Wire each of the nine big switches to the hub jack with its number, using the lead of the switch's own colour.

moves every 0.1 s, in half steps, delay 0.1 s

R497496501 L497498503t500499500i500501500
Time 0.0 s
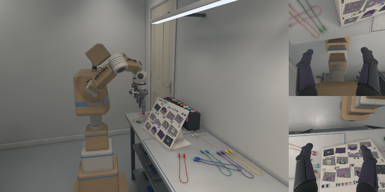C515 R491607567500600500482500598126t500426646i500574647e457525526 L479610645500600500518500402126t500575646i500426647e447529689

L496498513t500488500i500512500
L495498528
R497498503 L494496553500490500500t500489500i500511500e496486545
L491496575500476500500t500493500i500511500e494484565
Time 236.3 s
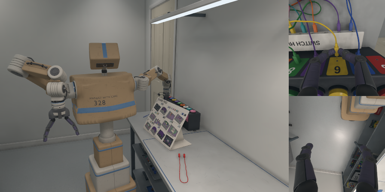C515 R394607466500600500589500546126t500426646i500574647e344524486 L550649716500600500472500596003t500510644i500490645e520557671

L504496501
L508496502
L508496502
L508498502
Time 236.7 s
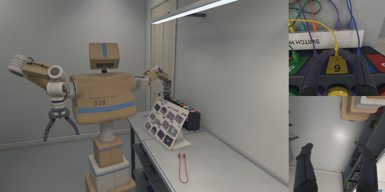C515 R394607467500600500589500546126t500426646i500574647e345524486 L551648717500600500472500596003t500510644i500490645e521557670

L508498502
L508496502
L510496503
L510496503
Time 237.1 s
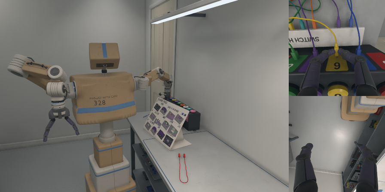C515 R394607466500600500589500546126t500426646i500574647e344524486 L553648717499600500472500596003t500510644i500490645e523559670

L510498503
L511498504
L513498504501500498500
L515498505
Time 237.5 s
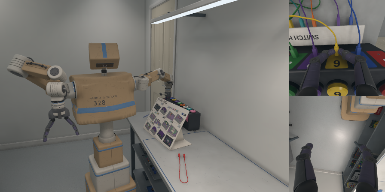C515 R393608466500600500589500546126t500426646i500574647e345524486 L555648718499600500472500596003t500510644i500489645e526561669

L515498505
L518498504
L520498502501500498500
L520498502
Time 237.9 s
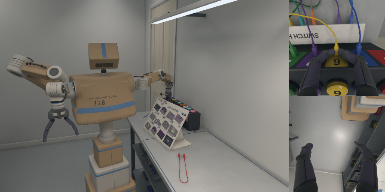C515 R393608466500600500589500546126t500426646i500574647e345524486 L555648718499600499471500596004t500509644i500489645e527563668

hold
hold
Lt500470478i500546459
Li500546460
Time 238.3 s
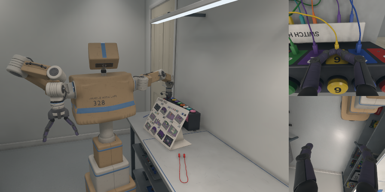C515 R393608466500600500589500546126t500426646i500574647e345524486 L556647718499600500470500596000t500505642i500492644e528564667

L511506504t500479486i500537473
L510504503t500496498i500514493
L504494493498502499500t500510503i500494501
L498482480496504501500t500513504i500490502
L496470472492504504500t500513504i500487504
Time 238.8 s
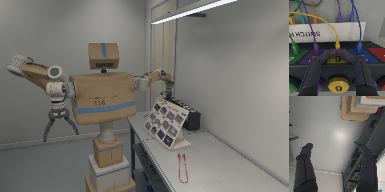C515 R394608466500600500589500546126t500426646i500574647e345524486 L557646717500600499471501596002t500510644i500492644e528562668

L496462467492502504500t500509502i500492502
L499462462494502505500t500501501i500498501
L500464460494500506500t500498500
L503464451496498507500t500497499i500501500
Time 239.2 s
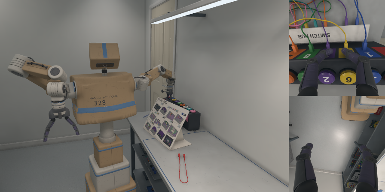C515 R394607466500600500589500545126t500426646i500574647e345524486 L557639710496600494473504596021t500520647i500482647e526553667

L507466444499496508500
L513468433503494509500
L515474427507492511500
L515480433510490509500
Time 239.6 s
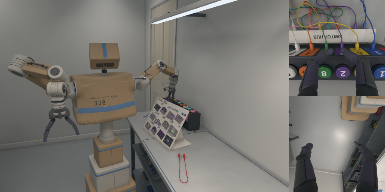C515 R394607466500600500589500546126t500426646i500574647e345524486 L560633696490599496469501595018t500518646i500483647e526544664

L514488443508490507500
L519492435505488504500
L523492419503488503500
L526492403499486497500
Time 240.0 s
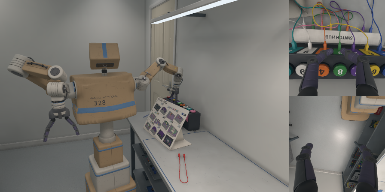C515 R394607466500600500589500546126t500426646i500574647e345524486 L564630682485599501461493592018t500518646i500483647e527539661

L526494397495486490500
L527494402490486486500
L523496413488488484500
L520498429488490484500
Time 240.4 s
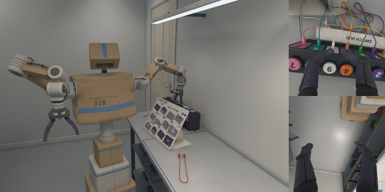C515 R394608466500600500589500546126t500426646i500574647e344524486 L571630657494600496451501587018t500518646i500483647e525540663

L517498438488492486500
L519500428488490486500
L523502413488488486500
L526504403487486489500
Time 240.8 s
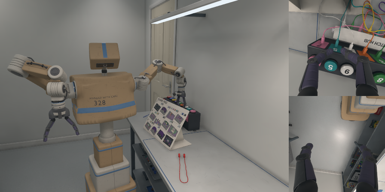C515 R394607466500600500589500546126t500426646i500574647e345524486 L576630643504599489446512583018t500518646i500483647e523543665

L526504403487486494500
L528506406489486496500
L526508405491486501500
L525508407492484506500
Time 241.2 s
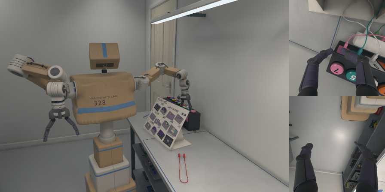C515 R394608466500600500589500546126t500426646i500574647e345524486 L583632622510598481438521576018t500518646i500483647e530548663

L528508406491484508500
L532510399490484512500
L534514391489482513500
L534514391490482512500
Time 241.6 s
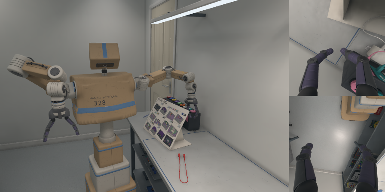C515 R394608466500600500589500546126t500426646i500574647e344524486 L590635599504597476427520566018t500518646i500483647e545554652

L531512395490482512500
L522510404493484510500
L511512405495486509500
L500514406499486508500
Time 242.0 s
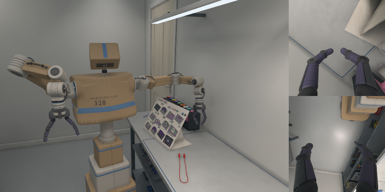C515 R394607466500600500589500546126t500426646i500574647e344524487 L596638576499595470418516555018t500518646i500483647e558565635

L489516408503488509500
L475518412506490508500
L465514420510490507500
L457514436513492506500
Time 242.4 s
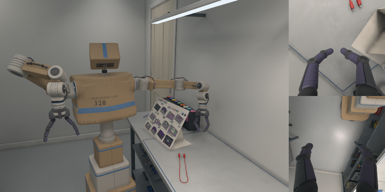C515 R394608466500600500589500546126t500426646i500574647e344524487 L593643556494596473412508548018t500518646i500483647e563573616

L453514443513496504500
L447518450515496505500e500488435
L438520445516496503500e497484430
L426524437517496499500e492486420
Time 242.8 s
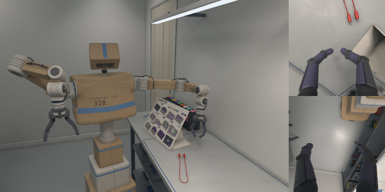C515 R394607466500600500589500546126t500426646i500574647e344524487 L583647543491598484410499544018t500518646i500483647e564572602

L419528437516498495500e487490416
L418528441516498490500e482488410
L424526449514498488500e475486412
L444518464509498490500e477494432
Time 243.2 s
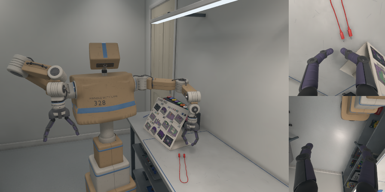C515 R394607466500600500589500546126t500426646i500574647e344524487 L566654530496600497409498542018t500518646i500483647e561569584

L465512478506498494500
L483504493
hold
hold
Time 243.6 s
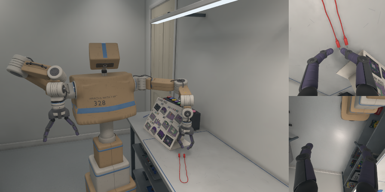C515 R393608466500600500589500546126t500426646i500574647e344524487 L560657525500600501409500541018t500518646i500483647e558568575

hold
hold
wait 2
L501498503
hold
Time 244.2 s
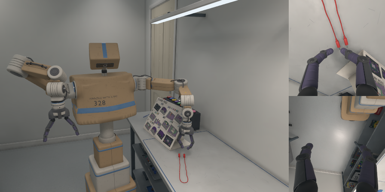C515 R393608466500600500589500546126t500426646i500574647e344524487 L560657526500600501409500541018t500518646i500483647e558568575

hold
hold
L497506503500498500500
L494518505500494500500
L494530505498492499500
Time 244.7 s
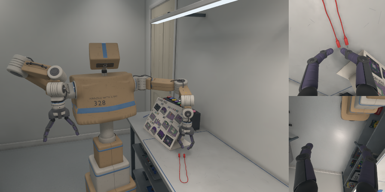C515 R393608466500600500589500546126t500426646i500574647e344524487 L560658526500600501409500541018t500518646i500483647e558569575

L497536503498494499500
L497540503500496500500
L497536503500496500500
L497528503
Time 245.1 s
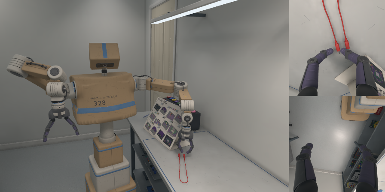C515 R394608466500600500589500546126t500426646i500574647e344524487 L560666526500600501407500537018t500518646i500483647e557573574

L497520503
L499510502
L499506502
hold
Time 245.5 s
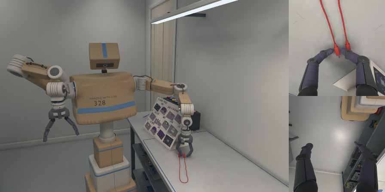C515 R393608466500600500589500546126t500426646i500574647e344524487 L560671526500600501407500536018t500518646i500483647e557576574

hold
Lt500496500i500504500
hold
Lt500496500i500504500
Lt500496500i500504500
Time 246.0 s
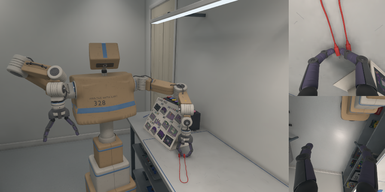C515 R393608466500600500589500546126t500426646i500574647e344524487 L560671526500600500407500536012t500515646i500486646e557577574

Lt500500501i500501500
Lt500485493i500522489
Lt500472483i500540473
Lt500466476i500546462
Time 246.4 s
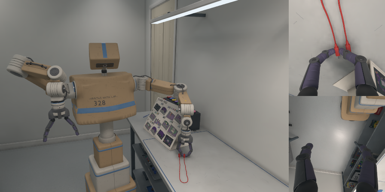C515 R393608466500600500589500546126t500426646i500574647e344524487 L560671526500600500407500536006t500512645i500490645e557577573

Lt500468478i500544465
Lt500468479i500545465
Lt500468478i500546463
Lt500467478i500546462
hold
L497494501t500467477i500547460
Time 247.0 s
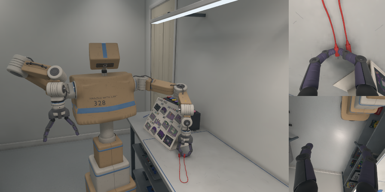C515 R393608466500600500589500546126t500426646i500574647e344524487 L560672526500600500407500536004t500510644i500490645e557577574

L496480499500504500500t500466476i500548459
L494462494502510501500
L489436488503520503500
L484412484503530503500e493440477
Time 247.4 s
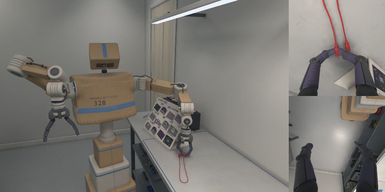C515 R394608466500600500589500546126t500426646i500574647e344524487 L559668526500600501408499539004t500510644i500490645e557575573

L479398481503542499500e485414474
L478390478504552493500e474406469
L478388478504558489500e469408473
L477396480500560487500e464406482
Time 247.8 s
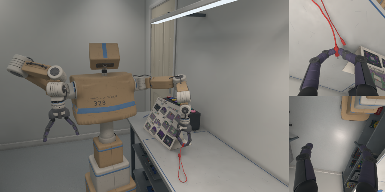C515 R394607466500600500589500546126t500426646i500574647e344524487 L556647521502600503424499565004t500510644i500490645e554558569

L478408483498556487500
L481418486498552487500
L483426488495546488500e479450506
L483426486493546489500e477442514
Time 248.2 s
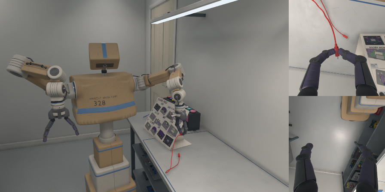C515 R393608466500600500589500546126t500426646i500574647e344524487 L551626516513599499459506591004t500510644i500490645e548541568

L479414487492554487500e476438522
L476404488490558484500e478444529
L473396487488558484500e480448536
L474396490486554483500e481454540
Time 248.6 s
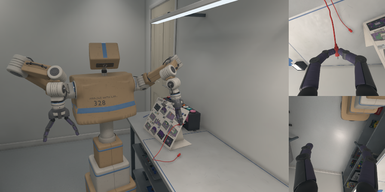C515 R393608466500600500589500546126t500426646i500574647e344524487 L547608513520597486498515599004t500510644i500490645e544528574

L473396493485552483500e484456545
L472400495485546483500
L475412498486538483500
L479424502488530486500
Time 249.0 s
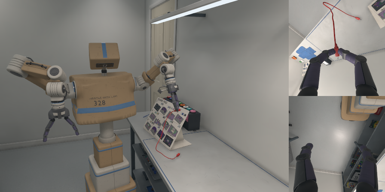C515 R393607466500600500589500546126t500426646i500574647e344524487 L541585510523591466539523589004t500510644i500490645e541518585

L479424502485528487500
L479420502483528486500
L475410505481528488500e490484545
L471398505477530486500
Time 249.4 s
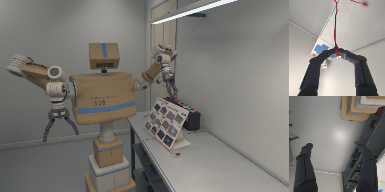C515 R393608466500600500589500546126t500426646i500574647e344524487 L537568509524584451560526575004t500510644i500490645e539514594

L469392505473528485500
L471394505471526487500
L471394505469524490500
L470394507469520492500
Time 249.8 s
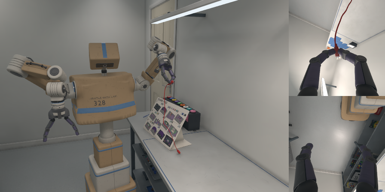C515 R393608466500600500589500546126t500426646i500574647e344524487 L530545509520570431578532555004t500510644i500490645e537512605

L472406508473516493500e505504518
L477420507477512495500e506506508
L484444503482508496500
L491466503488504498500
